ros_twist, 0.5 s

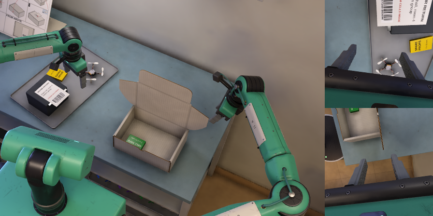R 653 -230 1088, 0 34 -94, 100 1 0, 50. L 625 332 963, 0 -1 -100, 35 94 -1, 91. Base. Camera -258 -373 2356, 54 20 -82, 45 -89 8

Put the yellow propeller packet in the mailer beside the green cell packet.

right_twist: {linear: {x: 0.000, y: 0.001, z: 0.000}, angular: {x: 0.00, y: 0.00, z: 0.00}}
right_gripper: {position: 0.050}
left_twist: {linear: {x: 0.103, y: 0.228, z: -0.047}, angular: {x: 0.01, y: -0.01, z: 0.74}}
left_gripper: {position: 0.091}
cmd_vel: {linear: {x: 0.000, y: 0.000}, angular: {z: 0.000}}
